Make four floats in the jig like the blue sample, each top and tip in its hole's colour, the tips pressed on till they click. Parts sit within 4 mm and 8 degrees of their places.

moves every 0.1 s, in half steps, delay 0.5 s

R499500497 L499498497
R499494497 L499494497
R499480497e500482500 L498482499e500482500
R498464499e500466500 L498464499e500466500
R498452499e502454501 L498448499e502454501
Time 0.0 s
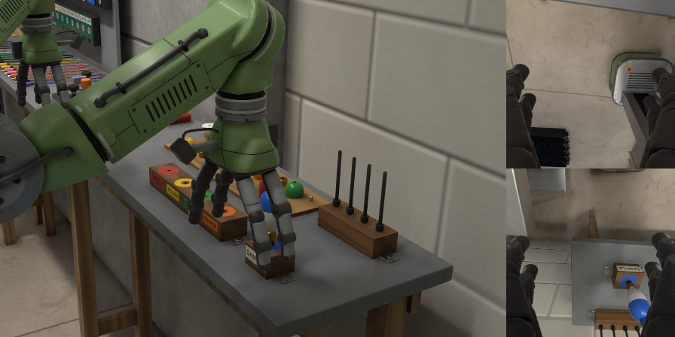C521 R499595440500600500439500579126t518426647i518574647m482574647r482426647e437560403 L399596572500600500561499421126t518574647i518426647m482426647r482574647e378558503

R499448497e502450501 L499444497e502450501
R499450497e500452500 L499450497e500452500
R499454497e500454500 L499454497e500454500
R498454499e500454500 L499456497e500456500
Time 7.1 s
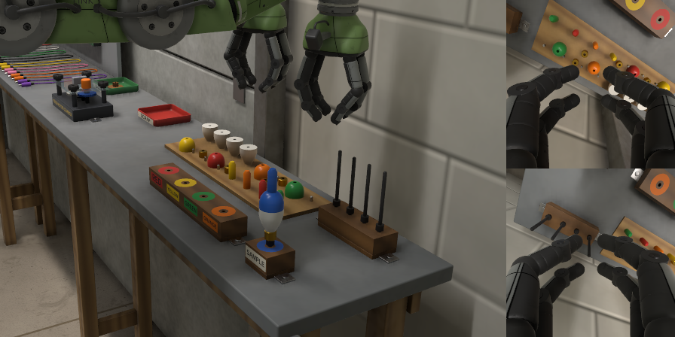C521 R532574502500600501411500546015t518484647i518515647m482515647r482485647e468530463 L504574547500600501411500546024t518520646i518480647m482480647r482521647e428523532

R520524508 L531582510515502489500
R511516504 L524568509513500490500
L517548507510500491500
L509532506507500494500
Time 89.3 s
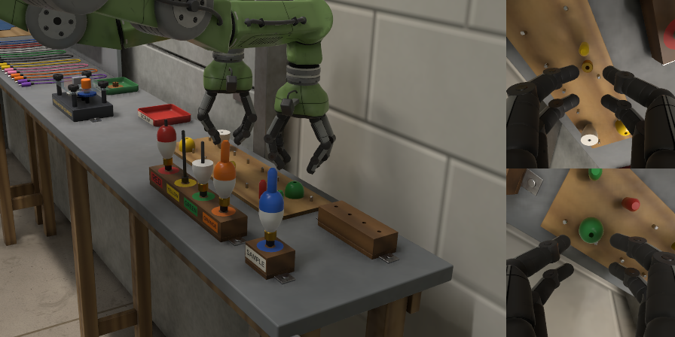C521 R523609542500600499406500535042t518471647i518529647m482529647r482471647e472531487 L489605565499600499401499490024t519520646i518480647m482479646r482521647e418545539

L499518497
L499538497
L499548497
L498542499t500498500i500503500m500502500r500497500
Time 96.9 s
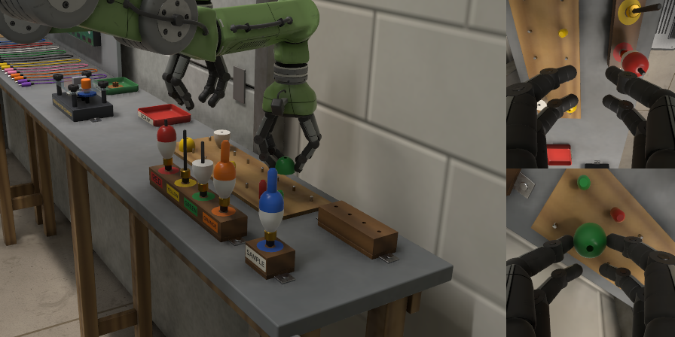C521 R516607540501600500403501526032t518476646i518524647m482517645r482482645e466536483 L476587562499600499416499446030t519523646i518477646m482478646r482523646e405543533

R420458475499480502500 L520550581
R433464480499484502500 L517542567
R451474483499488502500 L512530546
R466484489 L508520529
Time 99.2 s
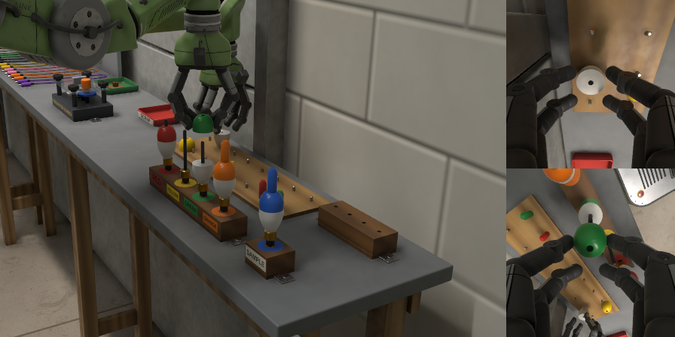C521 R481586526500600500400500496032t518476646i518524647m482517645r482482645e441537461 L485612601500600500416500446030t519523646i518477646m482477646r482523646e422539556

R498510499 Lt500501500i500499500
Lt500497499i500504499m500504499r500495499
R499498497 Lt500496499m500505498
hold
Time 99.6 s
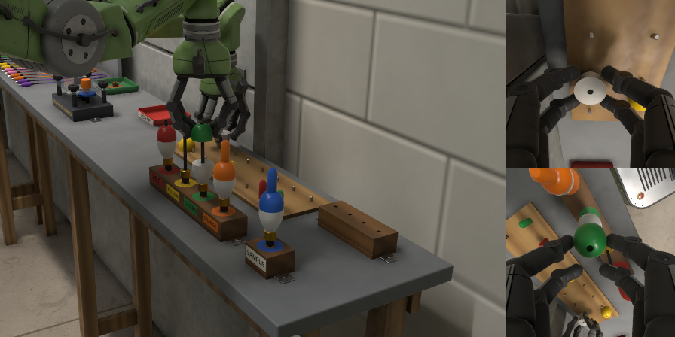C521 R481588523500600500400500495032t518476646i518524647m482517645r482482645e440539459 L485617601500600500416500446019t519517646i518482646m482482646r482518647e423540557

Li500504499
Lm500504499
R499512497 Lt500499500m500503500
R501532498
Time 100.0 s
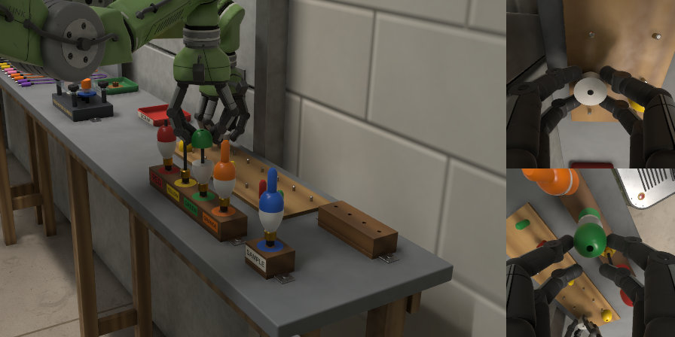C521 R481591523500600500400500496032t518476646i518524647m482517645r482482645e440540459 L485617601500600500416500446018t519517646i518483646m482483646r482517646e423540557

R501540498t500502499i500496499 Li500503499
R501530498t500501500i500499500 Lr500497499
R499516497t500499500i500501500m500501500r500499500 L499484497
R499506497t500498500i500502500m500502500r500498500 L497458497
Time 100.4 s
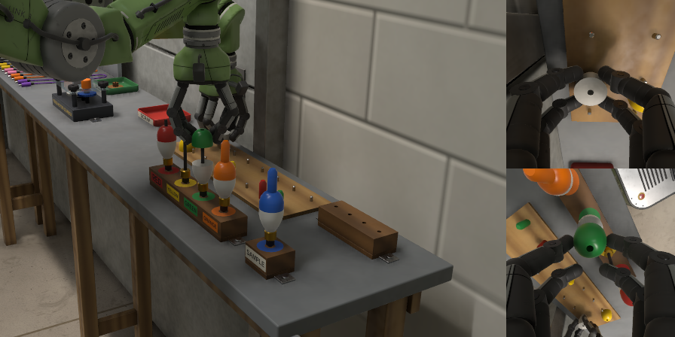C521 R481591523500600500400500496032t518476646i518524647m482517645r482482645e440540459 L485617601500600500416500446015t519515646i518484646m482484645r482516646e423540557

R499502497t500498500i500503500m500503500r500497500 L495434485
R499502497t500497500i500503500m500504500r500496500 L489424463
R497488497500502500500i500503500m500507501r500493501 L485426440
R499462497500504500500m500507501r500493501 L481434422t499497499m500503499r500496499
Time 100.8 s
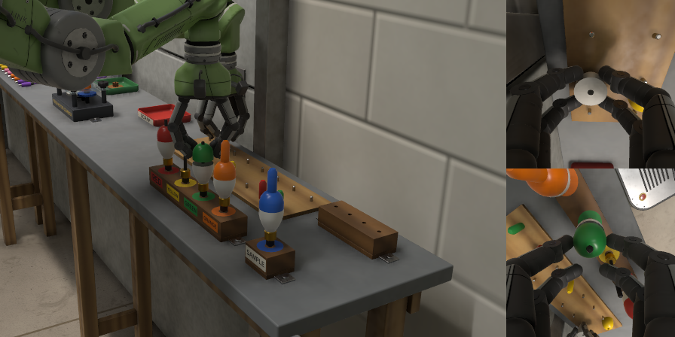C521 R481597523500600499400500496033t518475646i518524647m482517645r482482645e440543459 L485617601500600500416500446015t519516646i518484646m482484646r482516646e423540557

R511442498502512501500m500506501r500494501 L479444410i500504499
R534438500500522500500m500504501r500496501 L479452406
R559458502500530500500t500505500i500494500m500497501r500503501 L478458403m500504499
R581490506500534500500t500510500r500505501 L478464403
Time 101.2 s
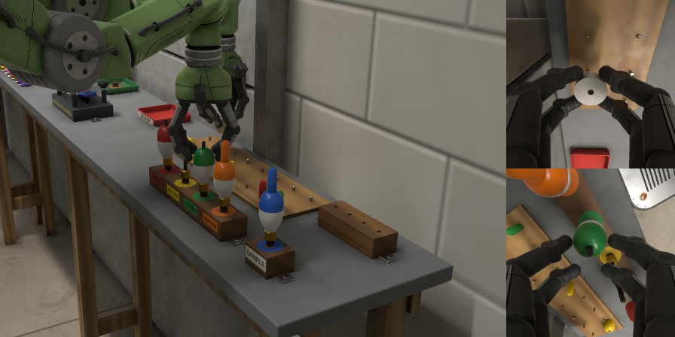C521 R481599523500600500400500496038t518473646i518527647m482520645r482480645e440543458 L484606598501600500416501446015t519516646i518484646m482484646r482516646e420541554

R588520504500536500500t500505500r500504500e552494533 L477468401
R586538506500536500500t500505500i500494500m500495500r500505500 L477472401
R578552503501534498500t500503500i500495500m500495500r500505500 L475472398
R572560502501534498500t500503499i500496499m500496499r500504499 L475474398e471488465
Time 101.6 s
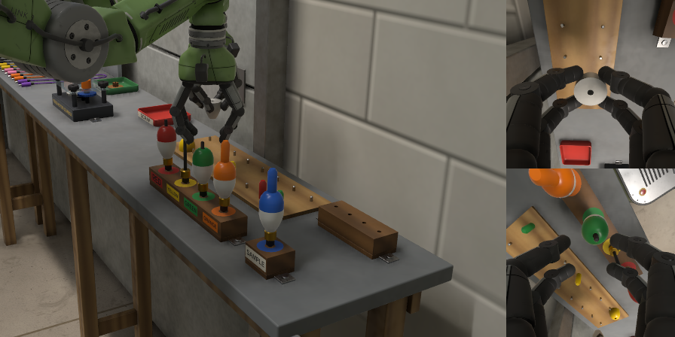C521 R484589523500600500400500504041t518471646i518529647m482527646r482473646e442539460 L480593581501600501416501446015t518515646i518484646m482484646r482516646e413544544

R558562501501534498500t500505499i500494498m500494498r500506498 L475476404
R542562502501530496500t500501500i500498500m500498500r500502500 L477482416
R527554502501522496500t500503500i500495499m500495499r500505499 L483486433e483486483
R513540501501514498500t500498501i500502501m500501501r500499501 L488492454e489488489
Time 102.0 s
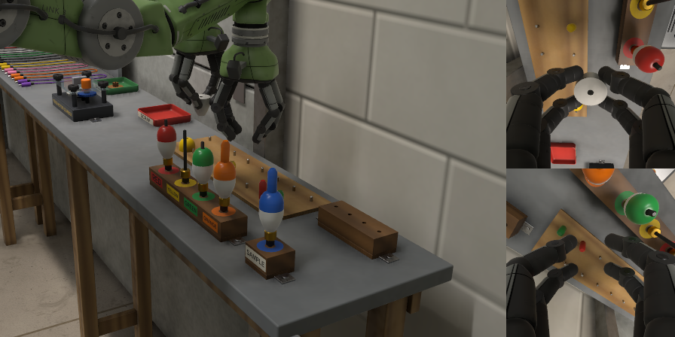C521 R502591525499600499404499529028t518479647i518523647m482523647r482477647e452538467 L476586561501600501416501446015t518515646i518484646m482484646r482516646e406545534

R504522500501508498500m500502501 L493496474e496492494
R498508499
R497500501503502499500 L497498497
hold
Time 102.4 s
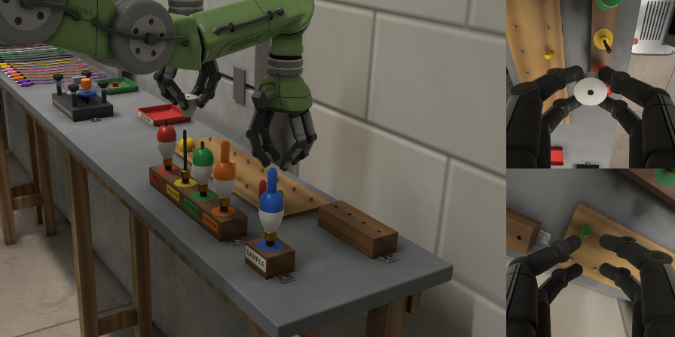C521 R515604526499600499414500551017t518483646i518517646m482517645r482483645e461540472 L472581541501600501416501446015t518515646i518484646m482484646r482516646e400543527

hold
hold
Lt500498499i500503499m500503499r500497499
L499500502
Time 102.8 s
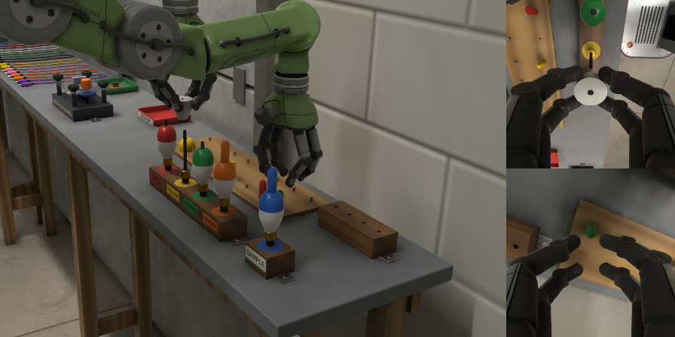C521 R517610526500600499418500557020t518482647i518518646m482518646r482482646e462542473 L471580535500600501416500446015t518515646i518484646m482484646r482516646e398541525

R498500499
hold
hold
hold
R498512499 L500504494
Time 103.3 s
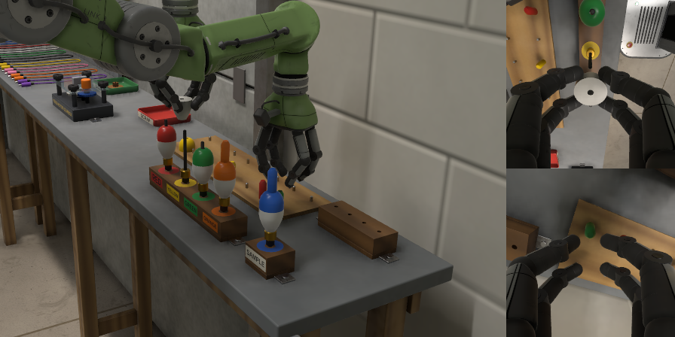C521 R517610526500600500418500558021t518482647i518518647m482518647r482482646e462542472 L471580535500600500416500446015t518515646i518484646m482484646r482516646e398541525

R498526499 L502510490
R497534497 L504514491
R499530497t500503500i500497500m500497500r500502500 L502514494
R498522499t500505500i500495500m500495500r500504500 L499514497
R498512499t500505500i500495500m500495500 L498512499
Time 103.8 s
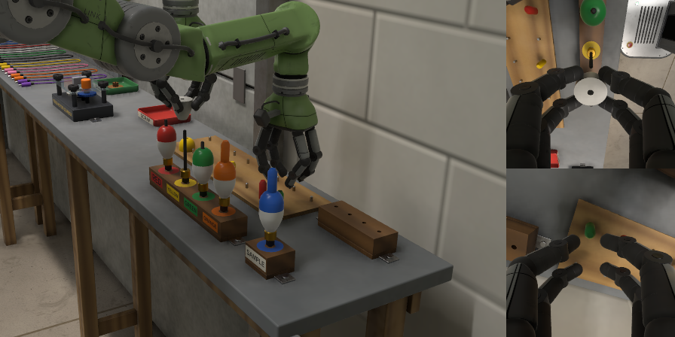C521 R517610526500600500418500557021t518482647i518518647m482518647r482482646e462542472 L471580535500600500416500446015t518515646i518484646m482484646r482516646e398541525

R496506499t500505500i500495500m500495500r500504500 L498512499
Rt500504500i500495500m500495500r500504500 L496514499
Rt500501499i500498499m500498499r500501500 L496510499
Rt500504498i500493497m500495498r500505498
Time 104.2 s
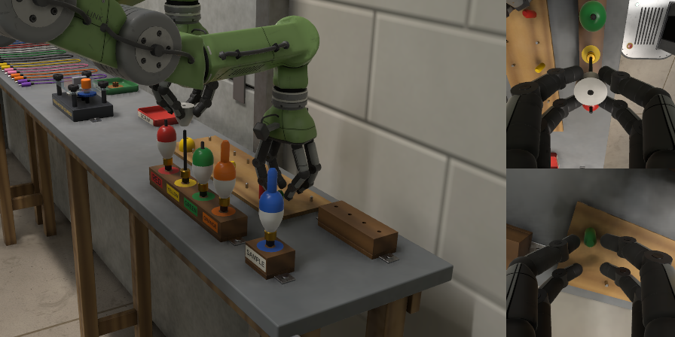C521 R517616526499600500418500557020t518482647i518518647m482518647r482482646e462544473 L472583534500600500416500446015t518515646i518484646m482484646r482516646e399543525

Rt500505498
Rt500506498i500492497m500495498r500505498
L498502499
L498524499
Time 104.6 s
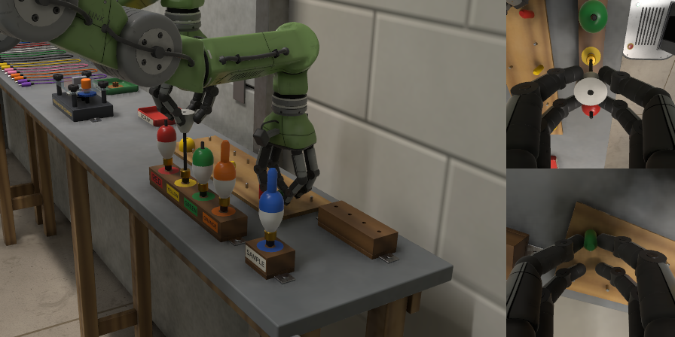C521 R517618526500600500418500558011t518487647i518514647m482512647r482487646e462544473 L472586534500600500416500446015t518515646i518484646m482484646r482516646e398545525

L498550499
L496568499
L498568499i500502499m500502499r500498499
L498550499t500499500i500501500m500501500r500499500
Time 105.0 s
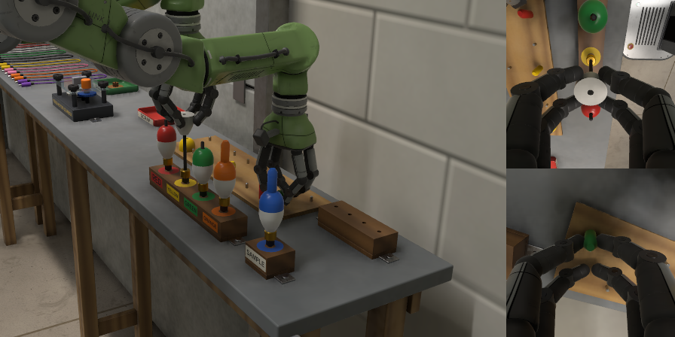C521 R517618526500600500418500558010t518487647i518513646m482508645r482491645e462544473 L472587534500600500416500446015t518515646i518484646m482484646r482516646e398545525

L498526499t500501500i500499500m500499500r500501500
L496510499t500502500i500499500m500499500
L496504499t500502500i500498500m500498500r500502500
L498502499t500503500i500497500m500497500r500503500
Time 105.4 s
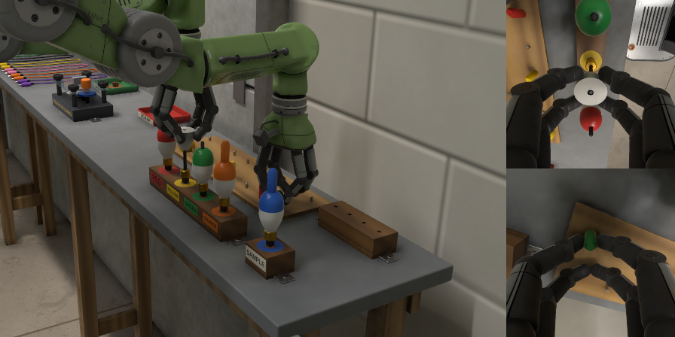C521 R517618526500600500418500557010t518487647i518513646m482507644r482492644e462544473 L472596534500600500416500446015t518515646i518484646m482484646r482516646e397550525

L498498499
L498472499t500508500i500492500m500492500r500508500
R498494499 L499444502500502500500t500509500i500491500m500490500r500510500
R496472499500502500500 L499422514500510500500t500508500i500492500
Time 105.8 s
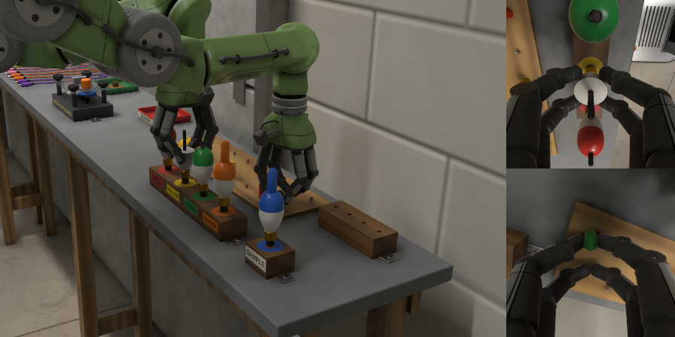C521 R517618526500600500418500557010t518487647i518513646m482507644r482492644e462544473 L472603534500600500416500446017t519517646i518483646m482483646r482517646e396553525

R492448499500504500500 L496418533500518500500
R477428498498512499500 L494444564500528500500
R457420494498520499500 L494478592499534502500
R440420494500526500500 L493504607499538502500e514480531
